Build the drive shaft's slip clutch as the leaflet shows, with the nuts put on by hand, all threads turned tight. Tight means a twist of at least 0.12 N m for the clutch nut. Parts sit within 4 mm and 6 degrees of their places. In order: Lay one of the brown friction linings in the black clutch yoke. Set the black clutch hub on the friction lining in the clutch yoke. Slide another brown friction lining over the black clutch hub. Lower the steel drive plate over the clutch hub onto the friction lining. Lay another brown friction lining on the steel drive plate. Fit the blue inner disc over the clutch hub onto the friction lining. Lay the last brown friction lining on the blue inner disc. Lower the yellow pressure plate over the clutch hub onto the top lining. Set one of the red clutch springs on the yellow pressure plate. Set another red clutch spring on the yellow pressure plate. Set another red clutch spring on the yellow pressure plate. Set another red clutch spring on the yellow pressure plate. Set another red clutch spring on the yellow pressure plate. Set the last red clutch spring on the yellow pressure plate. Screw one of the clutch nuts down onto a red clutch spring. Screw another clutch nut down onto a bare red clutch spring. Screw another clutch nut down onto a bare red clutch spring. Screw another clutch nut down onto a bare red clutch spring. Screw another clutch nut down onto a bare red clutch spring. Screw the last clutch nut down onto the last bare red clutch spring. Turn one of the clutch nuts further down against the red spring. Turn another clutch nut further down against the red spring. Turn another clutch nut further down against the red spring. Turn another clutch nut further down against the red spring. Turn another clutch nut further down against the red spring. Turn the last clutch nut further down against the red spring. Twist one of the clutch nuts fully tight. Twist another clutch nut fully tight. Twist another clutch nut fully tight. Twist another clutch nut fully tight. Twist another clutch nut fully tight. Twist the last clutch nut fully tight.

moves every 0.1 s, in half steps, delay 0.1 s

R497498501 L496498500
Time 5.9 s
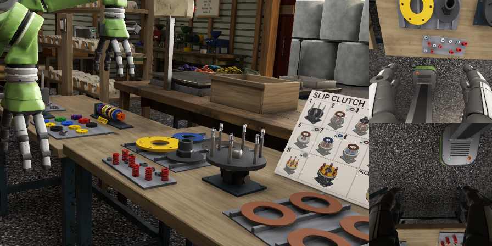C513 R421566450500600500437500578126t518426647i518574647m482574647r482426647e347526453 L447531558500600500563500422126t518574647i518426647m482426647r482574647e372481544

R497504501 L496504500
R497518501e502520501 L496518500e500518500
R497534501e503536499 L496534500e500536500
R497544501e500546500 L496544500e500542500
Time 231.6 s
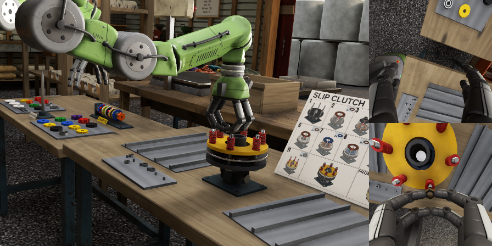C513 R531564511500600499576500436013t518485631i518514631m482508629r482493629e470514465 L409554641500600500556500583126t519574647i518426647m482426646r482574647e386495568

R500508500i498494497
R499508497i497494497
R499510497i497494497
R499510497i497494497
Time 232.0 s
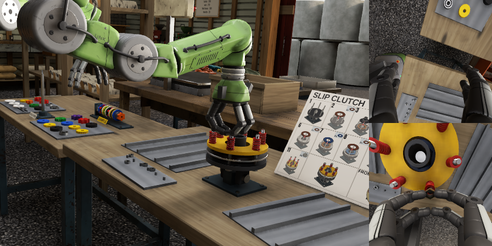C513 R531566511500600499576500436013t518485631i518514631m482508629r482493629e470515466 L409553641500600500556500583126t519574647i518426647m482426646r482574647e386495568

R499510497i497495497
R498506499501502498500i497494497
R497502498501506498500i497495498
R493500501500532500500i497494498
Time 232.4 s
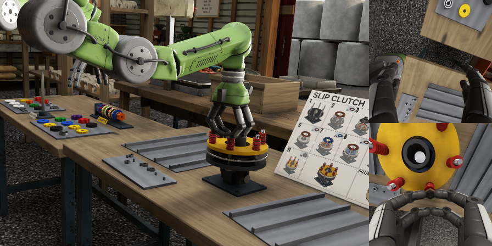C513 R531567512501600500575499434012t518486630i518514631m482508629r482493629e470516465 L409553641500600500556500583126t519574647i518426647m482426646r482574647e386495568

R490500506500574500500i497494498
R490500513500602500500i497494498
R492500514502612501500i497494498e507510511
R497500514502612501500i497494497e509508512
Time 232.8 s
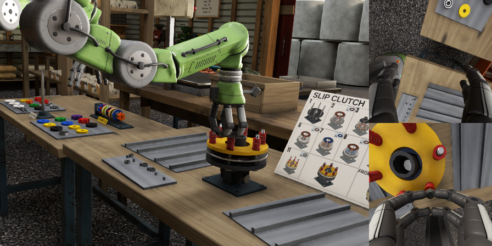C513 R530567514500600500517500402012t518486630i518514631m482508629r482493629e470518466 L409554641500600500556500583126t519574647i518426647m482426646r482574647e386495568

R498500515500612500500i497494497
R504500514500612500500i497494498
R506500513500612500500i497494498
R510500510500612500500i497494498
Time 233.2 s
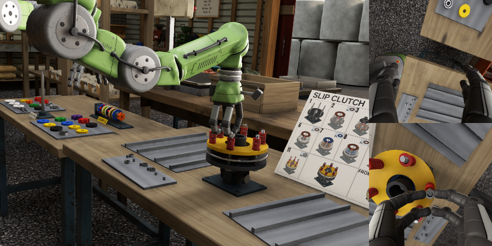C513 R531567518500600500438500421012t518485631i518514631m482508629r482493629e473521469 L409554641500600500556500583126t519574647i518426647m482426646r482574647e386496568

R511500509501612498500i497494498
R513500505501612498500i497494498
R515500502500612500500i497494497
R515500497502612501500i497495497
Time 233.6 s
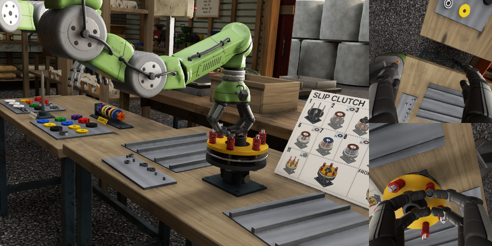C513 R534567519500600499400500493012t518485631i518514631m482508629r482493629e476524472 L409553641500600500556500583126t519574647i518426647m482426646r482574647e386496568

R515500495501614498500i497495497
R514500492500612500500i497495498
R512500486500612500500i497495498
R511500485501612498500i497495498
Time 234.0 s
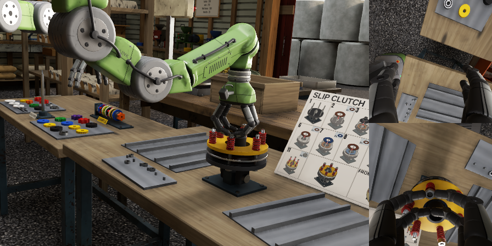C513 R537567518500600500429500570013t518485631i518514631m482508629r482493629e479527473 L409554641500600500556500583126t519574647i518426647m482426646r482574647e386496568

R507500483501612498500i497494498
R504500481500612500500i497494498
R500500479500612500500i497494498
R497500480500612500500i497494498
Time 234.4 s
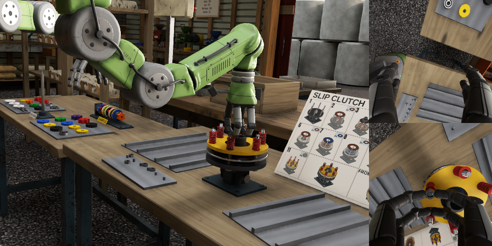C513 R539567515500600500505500600012t518486630i518514631m482508629r482493629e480530472 L409554641500600500556500583126t519574647i518426647m482426646r482574647e386496568

R492500482501612498500i497494498
R489500482501612498500i497494497
R486500485500612500500i497494497
R484500488500610500500i497494497
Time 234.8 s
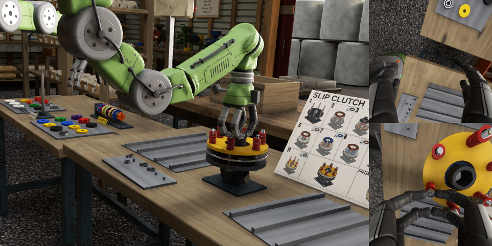C513 R537567512500600500578500563013t518486630i518514631m482508629r482493629e478533470 L409553641500600500556500583126t519574647i518426647m482426646r482574647e386496568

R483500490500610500500i497494497
R485500494500586500500i497494498
R491500495500544500500i497494498
Ri497494498
